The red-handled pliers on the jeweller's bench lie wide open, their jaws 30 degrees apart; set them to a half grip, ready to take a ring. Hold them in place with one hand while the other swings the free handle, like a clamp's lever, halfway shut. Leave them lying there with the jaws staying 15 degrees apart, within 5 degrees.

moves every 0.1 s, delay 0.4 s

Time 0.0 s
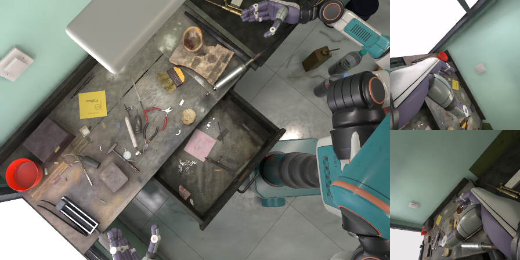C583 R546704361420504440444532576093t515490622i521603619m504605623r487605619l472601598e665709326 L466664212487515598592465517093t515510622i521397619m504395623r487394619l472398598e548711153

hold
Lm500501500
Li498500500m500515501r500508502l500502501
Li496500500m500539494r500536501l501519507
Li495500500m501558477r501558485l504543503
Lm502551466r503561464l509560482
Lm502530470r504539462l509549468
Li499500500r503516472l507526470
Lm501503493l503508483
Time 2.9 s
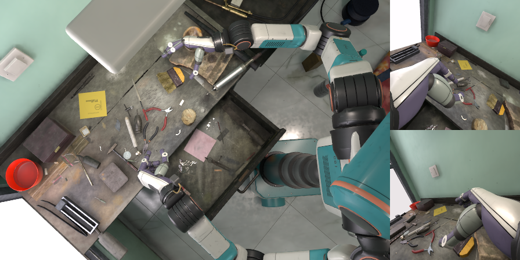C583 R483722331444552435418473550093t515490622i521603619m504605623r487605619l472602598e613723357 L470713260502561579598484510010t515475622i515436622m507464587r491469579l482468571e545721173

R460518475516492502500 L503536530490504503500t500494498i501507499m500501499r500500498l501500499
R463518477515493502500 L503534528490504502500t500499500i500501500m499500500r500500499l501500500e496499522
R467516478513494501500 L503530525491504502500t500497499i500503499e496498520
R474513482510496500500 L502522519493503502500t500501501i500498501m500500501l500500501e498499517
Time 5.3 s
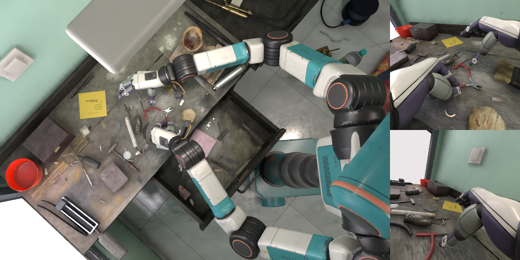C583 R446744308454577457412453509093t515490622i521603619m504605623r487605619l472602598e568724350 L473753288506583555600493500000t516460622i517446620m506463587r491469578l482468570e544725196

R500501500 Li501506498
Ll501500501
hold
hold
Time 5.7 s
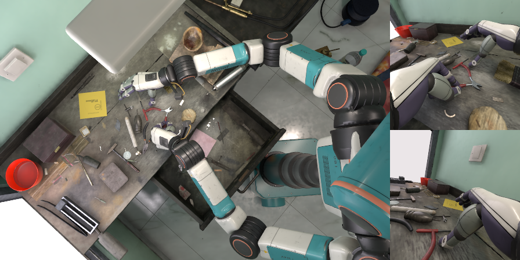C583 R446747308454578457412453509093t515490622i521603619m504605623r487605619l472602598e568725350 L473753288505583555600494500000t516459622i517448620m506464584r492470574l482469566e545725196

L501503500t500491497
hold
L501504500
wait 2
R500500498
R500500497
R500500495
R500499494
R500499493
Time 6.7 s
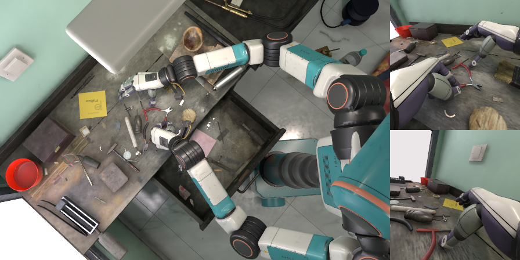C583 R446747308454578457412453509093t515490622i521603619m504605623r487605619l472602598e568725350 L473753288505583555600494500000t516459622i518448620m506465582r492470573l482469566e545725196

R499500493 L501504500
R499500494
R499500495
R500500496
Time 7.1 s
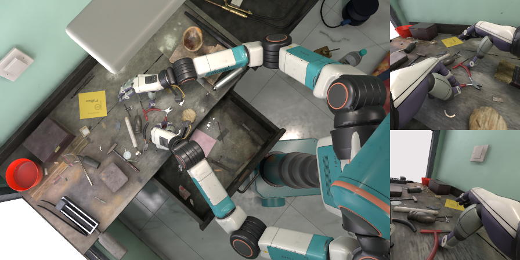C583 R446747306454578457412453509093t515490622i521603619m504605623r487605619l472602598e568726348 L473753288505583555600494500000t516459622i518448620m506465582r492470573l483469566e545725196

R500500496
hold
hold
Rt500499500
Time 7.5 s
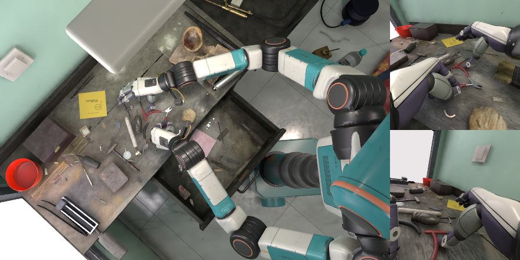C583 R446747303454578457412453509093t515490622i521603619m504605623r487605619l472602598e567728346 L473753288505583555600494500000t516459622i518448620m506465582r492470573l482469566e545725196

hold
Lt500493498i500504499
R499499501 Lt500498499i500501499r500500499l500500501
R499498503 L501503500t500501500i500499500r500500499l501500500
R498495504 L501501500r499500500l501500500
R498491504 L501498500r499500500l501500500
R500486504 L502493499t500500499i500498501r501500500
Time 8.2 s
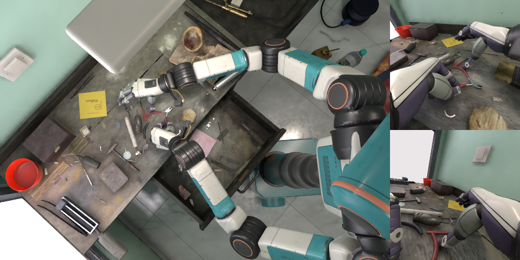C583 R446747302454578457412453509093t515490622i521603619m504605623r487605619l472602598e567728345 L473753288505583555600494500000t516459622i517448620m506465582r492470573l482469566e545725196

R502481504 L503486498t500502500i499496501r501500500
R506477503 L504479496t500506500i499492502m500499502r500500501l500499502
R509475503 L507475494t499509500i498490502m500499503r499499502
R514475505 L511473490t499511500i498489502m500499504r499499503l500499502
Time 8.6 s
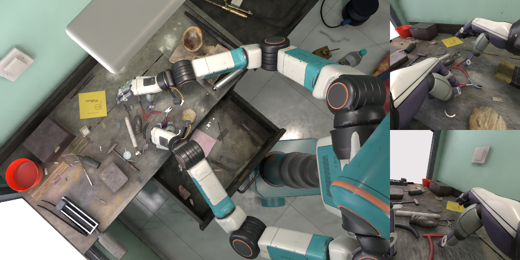C583 R445744304454578457412453509093t515490622i521603619m504605623r487605619l472602598e567727346 L473753288506583555600493500000t516461623i517447620m506465581r491470574l482469565e545725196

R518475505 L513473487t500510500i499490501m500499503l500499502e497495485
R520478504 L515476486t500506500l500499502e497496484
R519483503 L515480486i500497500m500500501r500500501l500499502
R515489502 L512485489m500500501
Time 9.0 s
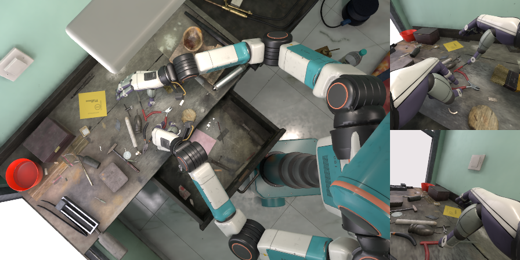C583 R448734306454578457412453509093t515490622i521603619m504605623r487605619l472602598e568724350 L476743286505583555600493500001t515468622i516438622m506464584r491469575l482469567e544724194

R511492502 L509490492
L505495496l500500501
hold
Ll500500501
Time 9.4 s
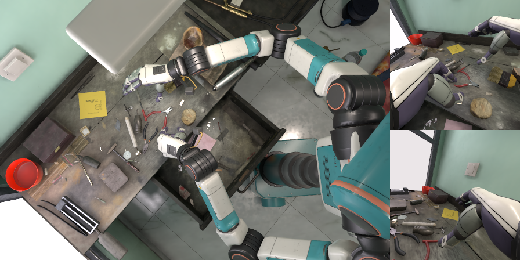C583 R457725308454578457412453509093t515490622i521603619m504605623r487605619l472602598e573722355 L482734280505583555600494500013t515475622i515430623m506464586r491469578l482468569e543723187

hold
hold
hold
hold
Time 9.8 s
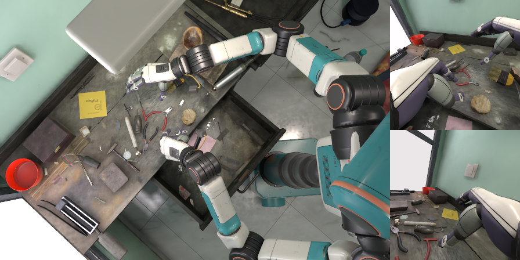C583 R458724308454578457412453509093t515490622i521603619m504605623r487605619l472602598e575721357 L484732278506583555600493500013t515475622i515430623m506464587r491469578l482468570e544723185

R501499500
hold
hold
hold
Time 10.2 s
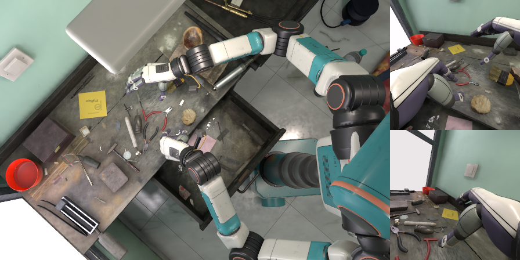C583 R458724308454578457412453509093t515490622i521603619m504605623r487605619l472602598e575721357 L484732278506583555600493500013t515475622i515430623m506464587r491469578l482468570e544723185

hold
hold
hold
hold
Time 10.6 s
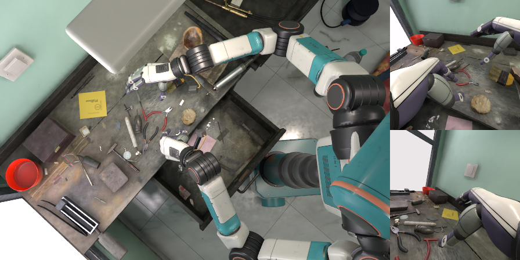C583 R458724308454578457412453509093t515490622i521603619m504605623r487605619l472602598e575721357 L484732278506583555600493500013t515475622i515430623m506464587r491469578l482468570e544723185

done
